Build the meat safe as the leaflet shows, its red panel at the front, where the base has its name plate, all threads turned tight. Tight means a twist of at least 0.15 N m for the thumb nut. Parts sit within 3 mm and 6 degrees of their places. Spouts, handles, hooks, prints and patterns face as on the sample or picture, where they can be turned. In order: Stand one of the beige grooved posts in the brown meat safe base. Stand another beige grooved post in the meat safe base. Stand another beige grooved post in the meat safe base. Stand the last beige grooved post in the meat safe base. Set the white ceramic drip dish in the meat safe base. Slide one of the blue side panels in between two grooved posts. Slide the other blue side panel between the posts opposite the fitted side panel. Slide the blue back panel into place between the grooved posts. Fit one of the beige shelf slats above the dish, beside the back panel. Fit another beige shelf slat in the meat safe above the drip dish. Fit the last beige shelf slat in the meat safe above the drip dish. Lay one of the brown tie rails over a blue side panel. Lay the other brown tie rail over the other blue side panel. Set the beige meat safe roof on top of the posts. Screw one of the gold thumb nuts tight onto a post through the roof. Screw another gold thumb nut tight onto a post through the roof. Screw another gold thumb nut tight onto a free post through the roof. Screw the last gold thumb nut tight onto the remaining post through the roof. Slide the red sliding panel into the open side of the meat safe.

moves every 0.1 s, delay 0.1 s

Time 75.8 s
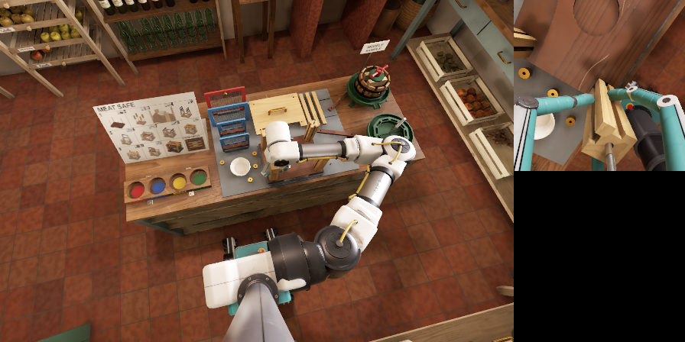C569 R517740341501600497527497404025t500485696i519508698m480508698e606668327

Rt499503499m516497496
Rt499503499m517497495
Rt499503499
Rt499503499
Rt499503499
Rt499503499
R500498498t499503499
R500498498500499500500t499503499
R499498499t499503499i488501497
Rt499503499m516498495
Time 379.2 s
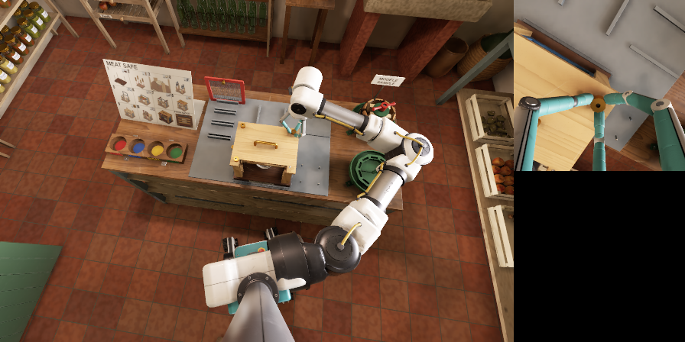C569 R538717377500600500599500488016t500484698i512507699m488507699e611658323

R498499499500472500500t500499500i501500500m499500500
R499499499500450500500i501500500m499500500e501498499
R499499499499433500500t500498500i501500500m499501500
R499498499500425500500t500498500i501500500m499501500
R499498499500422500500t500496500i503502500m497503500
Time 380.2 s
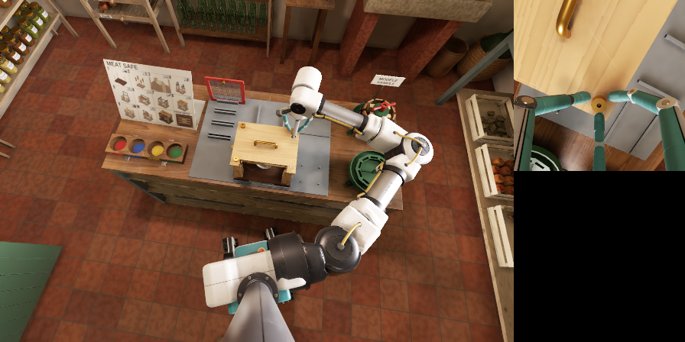C569 R538717377500600500508500600030t500479699i519511700m481510699e611658324

R498499499499420500500t500499500m499501500e500499500
R499499499500421500500
R499498498500421501500
R499498498500420501500
R499498498500420500500
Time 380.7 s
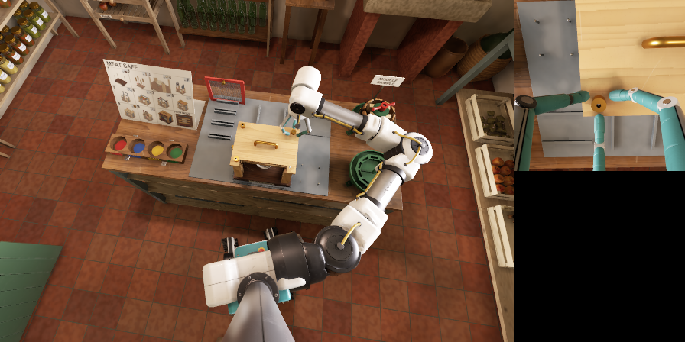C569 R538718377500600500416500554033t500477699i520511700m480511699e611658324

R499499498500420500500e501500499
R499499498500420500500
R499499498500420500500
R500499498500421500500
R500499498500421500500e501498499
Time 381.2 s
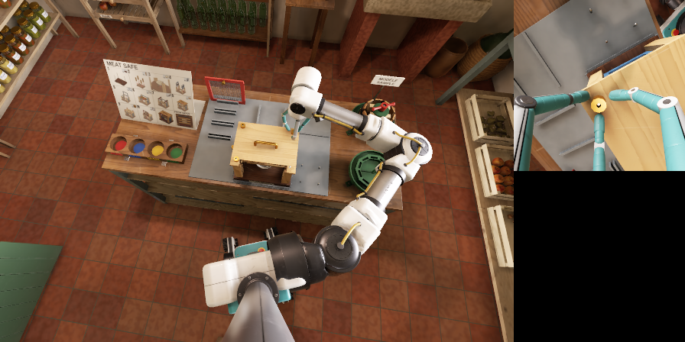C569 R538718377500600500413500451033t500477699i520511700m480511699e611659324

R500498498500420500500
R500498498500420500500
R499498499500420501500
R500499499500420500500
R500499499500420500500e501499499
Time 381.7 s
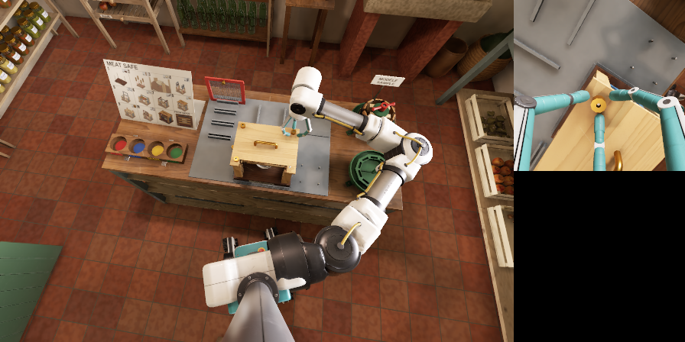C569 R538718377500600500502500400033t500477699i520511700m480511699e611658324

R500499499500424500500
R499498499500445500500
R499499499500468500500
hold
hold
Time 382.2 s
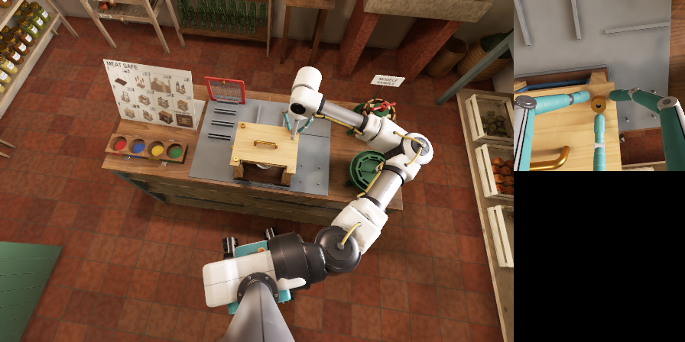C569 R538718377500600500573499431033t500477699i520511700m480511699e611658324

hold
hold
Rt500502500i497498500m502499500
Rt500505500i495497500m507496500
Rm504498500
Rt500505500i495497500m504498500
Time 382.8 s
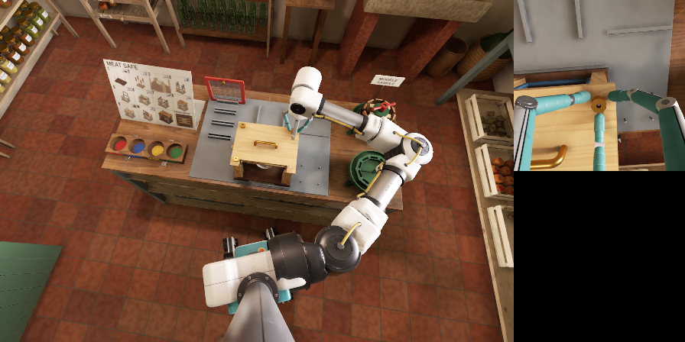C569 R538718377501600500574499433027t500480699i517510700m483510699e611658324

Rt500505500i496498500m503498500
Rt500504499i495497498m505497499
R499498498t500511496i485492494m514492495
Rt500517493i478487489m522487490
R499498498500501500500i479488491m520488491
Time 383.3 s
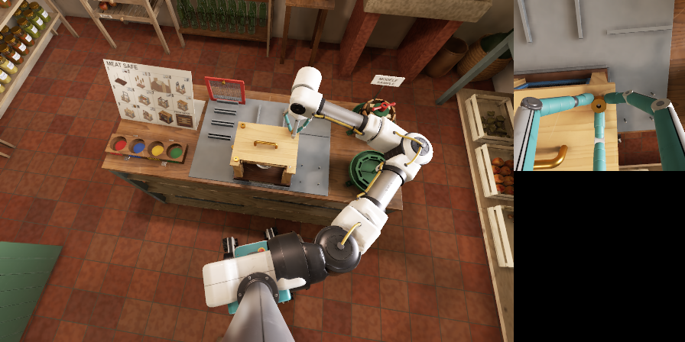C569 R538718377500600500574499433016t500485699i512507699m488507699e611658324

R499498498500508500500i479489491m521488491
R499497498500518500500t500516494i478489490m521487490
R499497497500536500500t500519493i474487488m525485488
R499497497501554500500t500522491i471486486m528483486
R498497498501566500500t500516494i477490490m521486490e501498499
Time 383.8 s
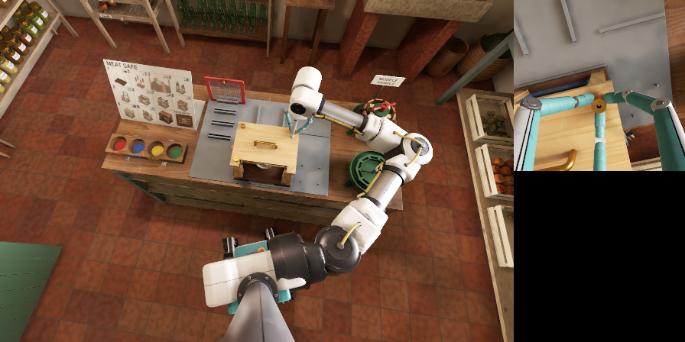C569 R538718376500600499556499417015t500486698i512505699m489508699e611659323

R498497498501573500500t500519493i473489488m523484488
R498497498500575500500t500521492i470487486m527482486
R498497498500576500500t500516494i476491490m520485490
R498497498500576499500t500519493i473489488m523483488
R498497499500577499500t500516494i476491490m520485490e499499501
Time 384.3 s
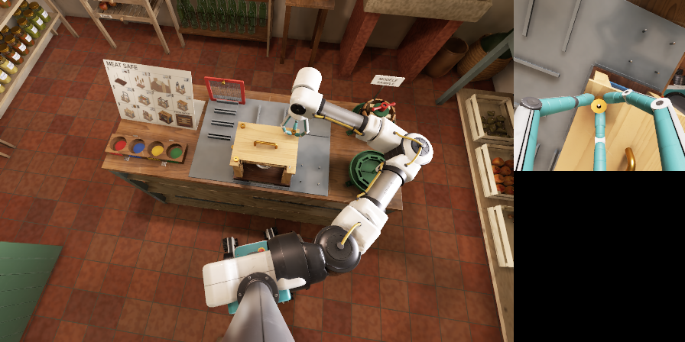C569 R538718376500600500463500407015t500486698i512506699m488507699e611659323

R498497499501577499500t500519493i473489488m524484488
R498497499501577499500t500517494i475490490m522485490
R498497499501576499500t500516494i476491490m521485490
R498498499501576500500e501499499
R499498500501576500500
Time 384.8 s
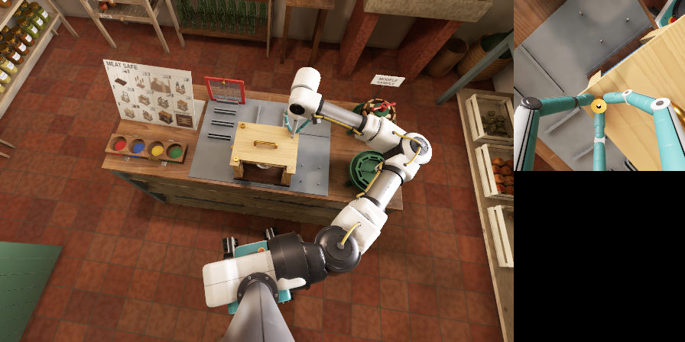C569 R537718377501600500401501485015t500486698i512506699m488507699e610659324

R499497500501575500500t500518493i475490489m522484489
R499497500500566500500t500516494i476491490m521485490
R499497500500556500500
R499497499500547500500t500519493i473490488m524483488
R499497499500543500500t500522492i469488486m527481486e503497498
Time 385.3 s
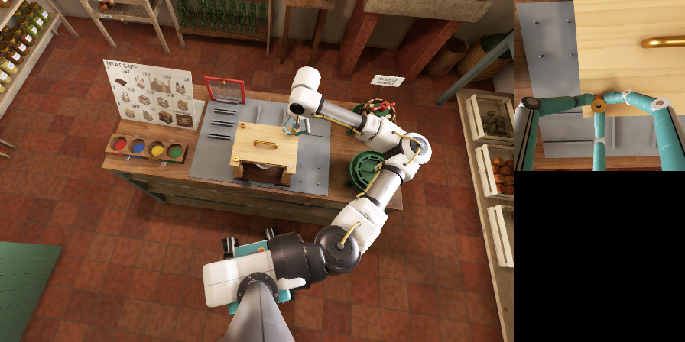C569 R537718377500600499427501569015t500485698i512505699m488507699e610659324

R500497499500541499500t500524490i466487484m530479483
R500497499500540499500
R500497499500540499500
R499497499501540500500t500523491i465489484m528477484
R499497499501540500500
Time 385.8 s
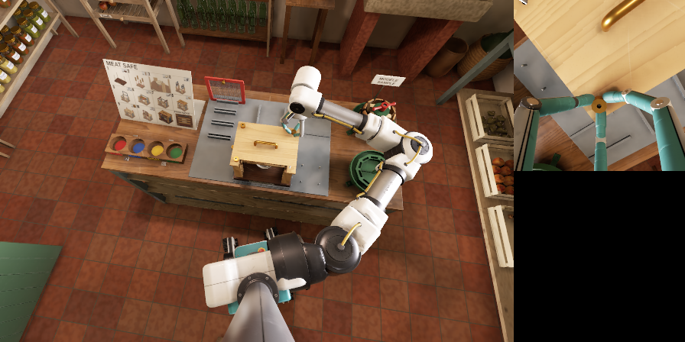C569 R538717377501600499475501597014t500486698i513504699m490509698e611658324

R499497499501540500500i463491484m527475484
R500497499500541500500
R500497499500539500500
R500497499500533500500i463492484m526474484
R499497498500525500500i466488484m523473484
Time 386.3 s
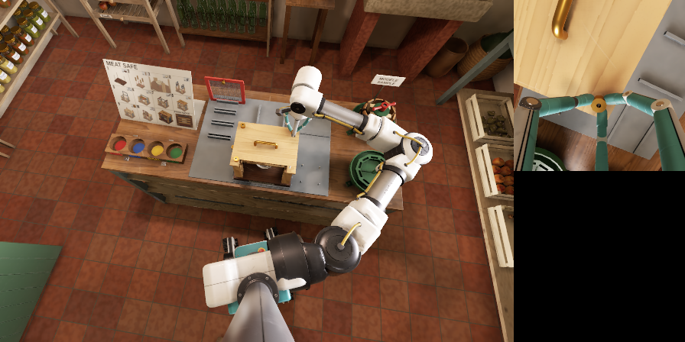C569 R538717377500600499528501596014t500486698i511507699m492509698e611658324

R499497498500519499500e501497499
R499497499500515499500
R499497499500514499500m522471484
R499498498500497500500
hold
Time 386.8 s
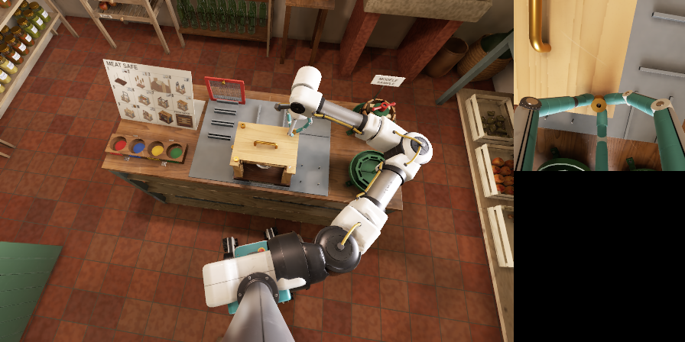C569 R538718377501600499549501587014t500485698i511507699m492509698e611658324

hold
R499498498t501524491i466487484m521470484
R499498498500500500500
Rt500516495i478491491m517484491
Rt500504499i495498498m504495498
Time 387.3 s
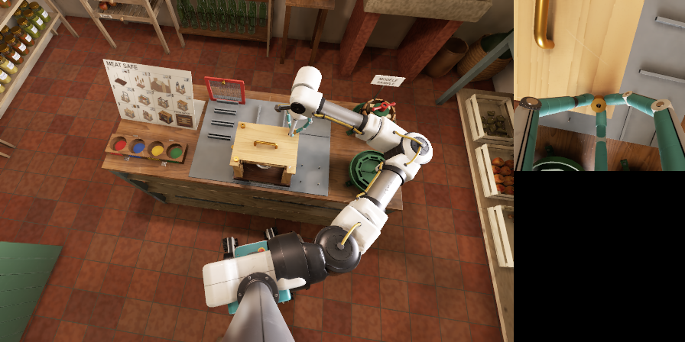C569 R538718377500600499543501590014t500485698i511507699m491509698e611658324

Rt500499500i500501500m499500500
Rt500499500i501501500m498500500
Rt500498500m498500500
Rt500498500i501501500m498500500
Rt500495500i505503500m494502500
Ri506503500m493501500
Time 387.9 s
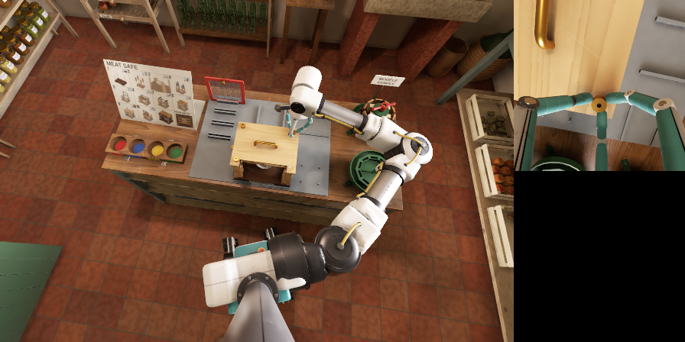C569 R538718377500600499544501590021t500482698i514509699m488511699e611658324

Rt500497501m494501501
Rm497500501
R499497499t500499501m498500501
R499492499m499499500
R497484499500499500500
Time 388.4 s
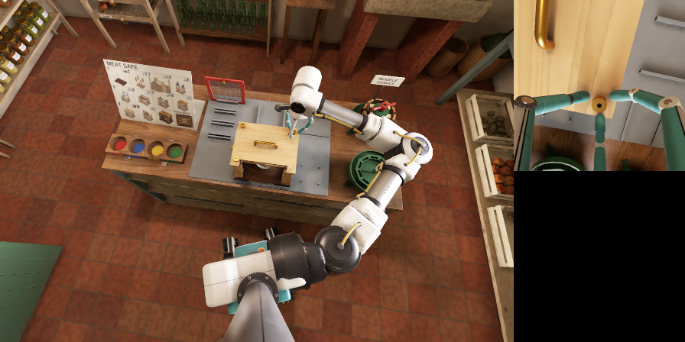C569 R538718377500600499544501590033t500477700i520512699m481512700e611658324

R489473500500497499500
R476467501500493499500
R455473502500487498500
R437484504500481497500e452485536
R425492505499477496500e442481539
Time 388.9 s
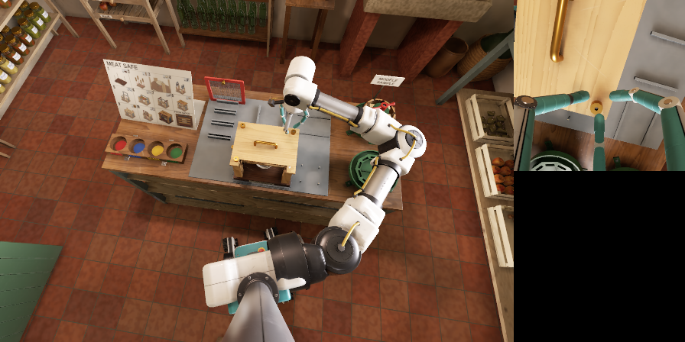C569 R532709378501600499538501593033t500477700i520512699m480511699e605656329

R420496506499476495500e436474537
R419496505499476495500e430477534
R418496505499476496500e425481530
R418497505498475496500e424479524
R419499506498475497500e422481519
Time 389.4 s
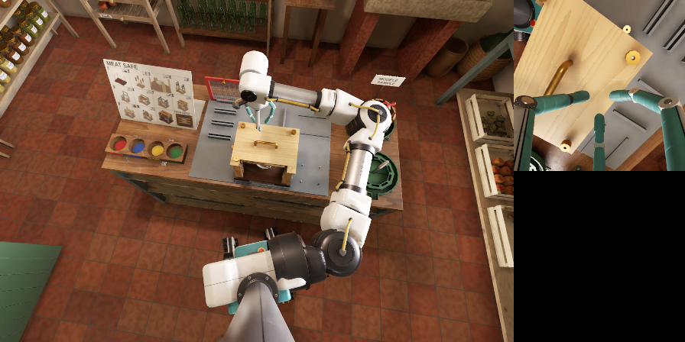C569 R499707380508600498504502600033t500477700i520512699m481511699e579647343

R420504505498476497500e420488514
R424513505498477497500
R434531504498480497500
R448548503498484498500
R464564501499489499500
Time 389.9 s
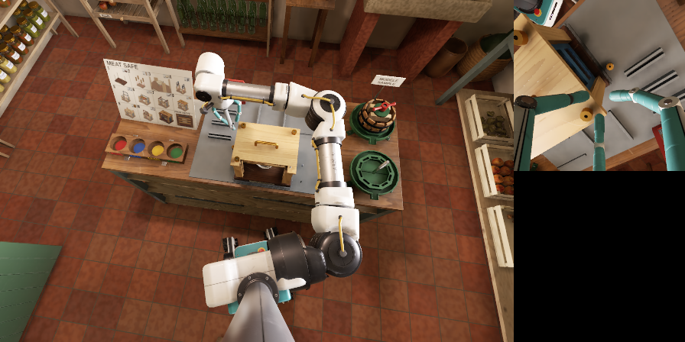C569 R471712382514599498473506596033t500477700i520512699m481511699e549643349

R476571501500492499500e474537499
R485575499500495500500e483538498
R493573499500496500500
R502567497
R509557497
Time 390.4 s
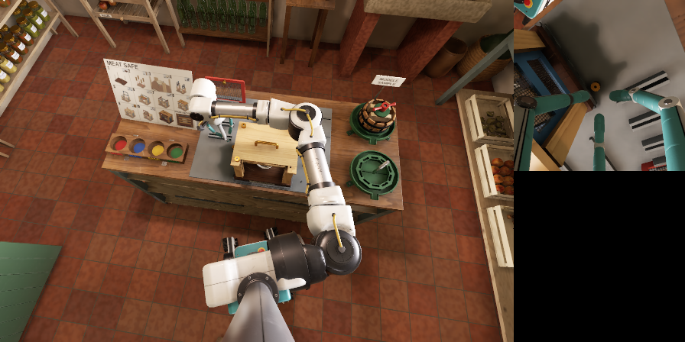C569 R464741383516599497464508593033t500477700i520512699m481511699e537657348

R512542497e509528498
R510528497e509521498
R506515497
hold
hold
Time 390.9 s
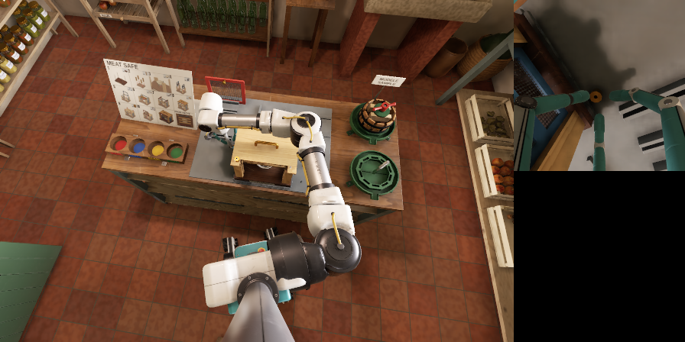C569 R467755382515599498463508593033t500477700i520512699m480511699e539667348

hold
hold
R501503499t500501500m501500500e502508501
R502508499i499499500e502509501
R505515499
R506519499
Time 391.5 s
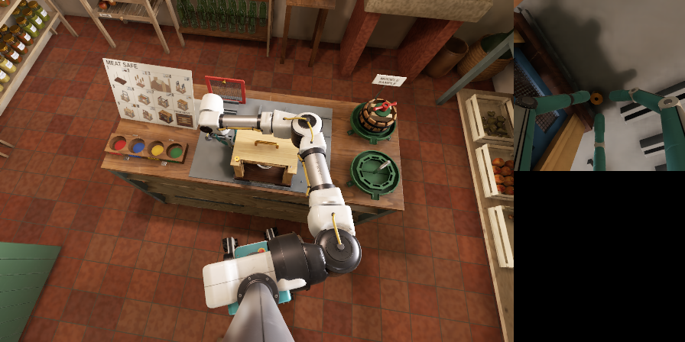C569 R468755381515599498463508593031t500478700i519511699m481511699e540668347

R506520498
R505517498
R503511498
hold
hold
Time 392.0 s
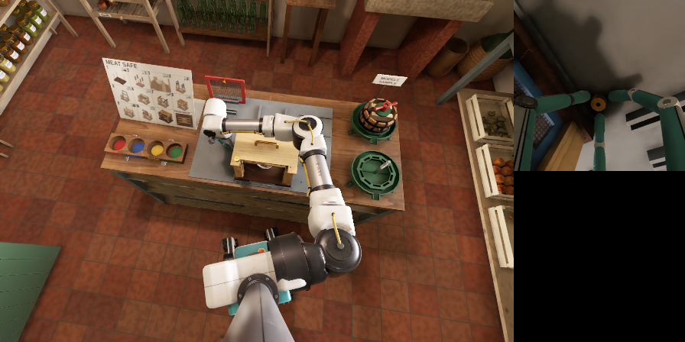C569 R470762381515599498463508593031t500478700i519511699m481511699e542671347

hold
hold
Rt500505500i497498500m504497500
hold
Rt500505500i496498500m504497500
Rt500504500i497498500m504498500
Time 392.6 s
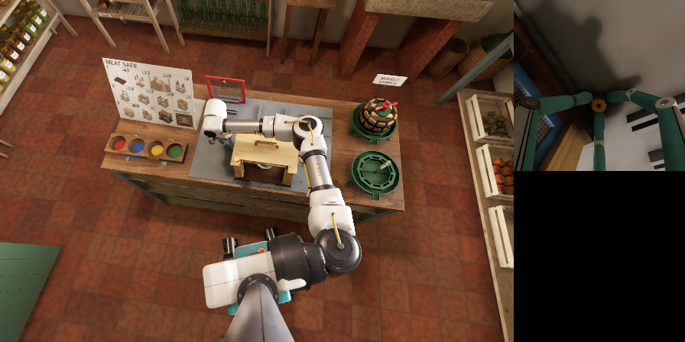C569 R470762381515599498463508593023t500483700i516509699m485509699e542672347

Ri497498500
Rt500504499i497498499m504498499
Rt500507497i492496497m508494496
Rt500508497i491495497m509494496
R498496499
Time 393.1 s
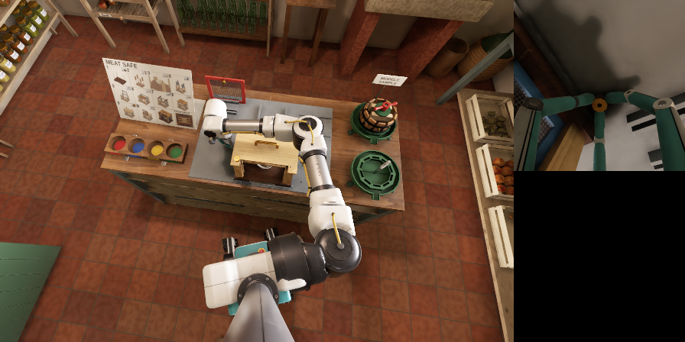C569 R470762381515599498463508593017t500486699i514508699m487508699e542672347

R495491500t500506498
R490479501
R485463501
R485446500500498500500
R491432499500497500500e495465505
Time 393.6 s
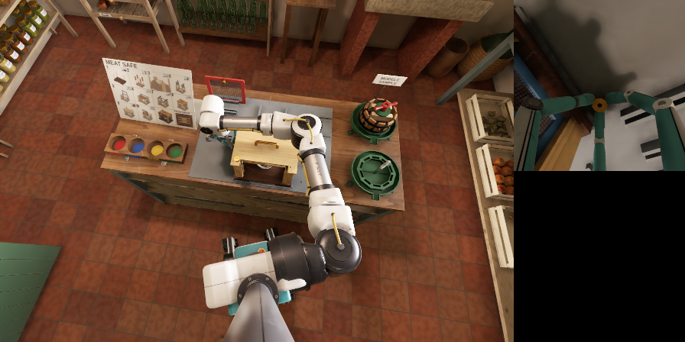C569 R467755381515599498463508593017t500486699i514508699m487508699e540669347

R497422497499495500500e504459504
R501417497499494500500e507456503
R505416494498490501500e510458502
R510417492497484501500e513460501
R518427487496472502500e524456499
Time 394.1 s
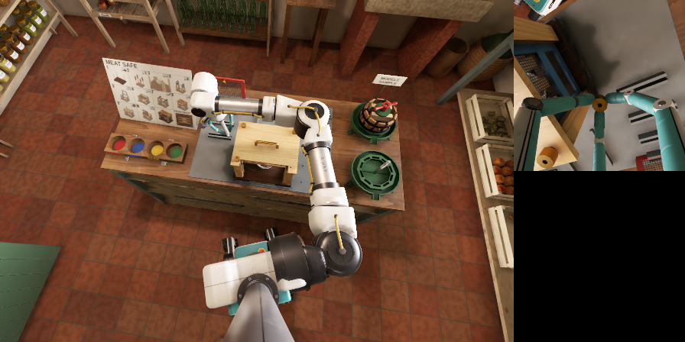C569 R466725381514599498455508589017t500486699i514508699m487508699e541654348

R527445480494457504500
R536462475492445505500i491495496e549476496
R541474472491437506500t500508498i489494496m510494497e556488494
R542479472492434506500t500509497i488493495m512493495
R542482471492432507500i488493495
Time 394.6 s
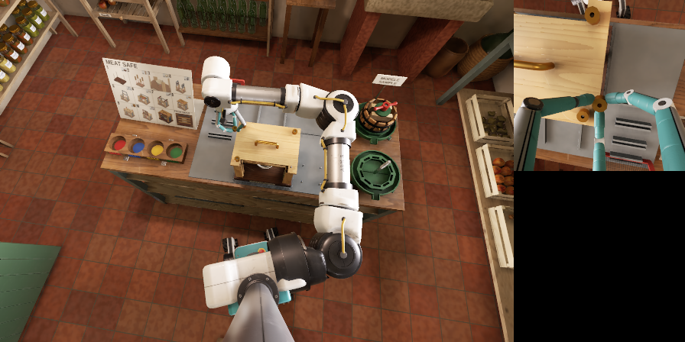C569 R478706373510600497410510543017t500486699i513508699m487508699e556642348

R542485470493431507500
R542488470494431507500
R543492470496431507500e555511483
R543494470497431508500e554510480
R543497471497431508500e552511478
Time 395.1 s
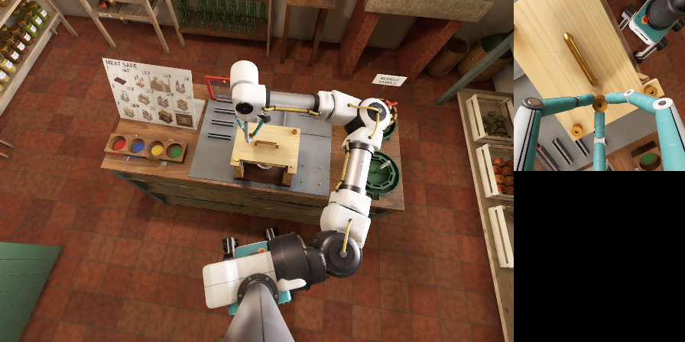C569 R495702362503600496412500453016t500486699i513508699m488507699e578644343

R542498471498431508500e553513475
R542500471499431508500e550514473
R542502470500431509500e551515469
R542505470501431509500e552515465
R542507470502431509500e552513461
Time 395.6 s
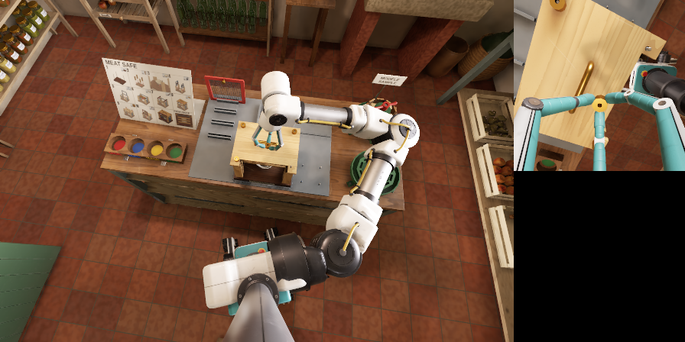C569 R511701351496600493486493401016t500486699i513508699m488507699e598648334

R542508471503432509500
R542509471504433509500
R539509473504437509500
R534509476504444508500
R526509481504456507500
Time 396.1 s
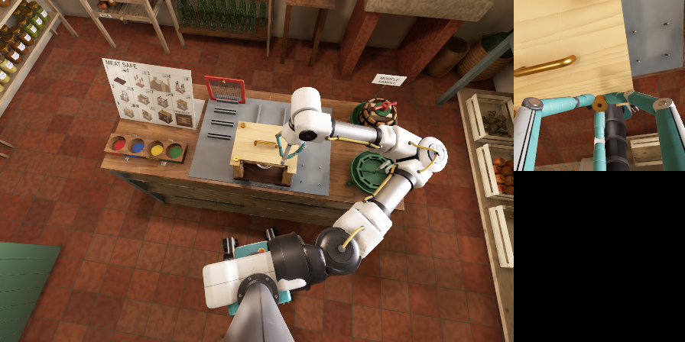C569 R527706341490599491569501428016t500486699i513508699m488507699e616654319

R517511486503469505500
R510510491502481503500
hold
hold
hold
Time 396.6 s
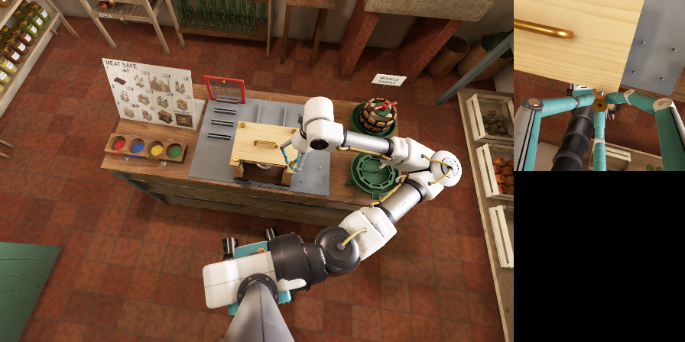C569 R533709337487599490590507456016t500486699i513508699m488507699e624655309

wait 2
R499501499
R498503499
R497505499
R497506499
R498506499
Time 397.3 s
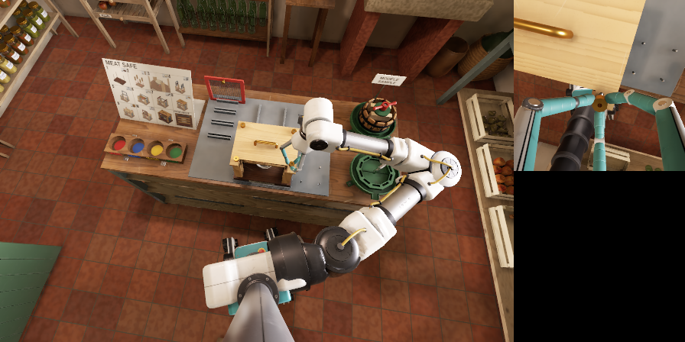C569 R533711337487599490590507457016t500486699i513508699m488507699e624656309

R499506499
R499507499
R499507498
R499505498
R499503499
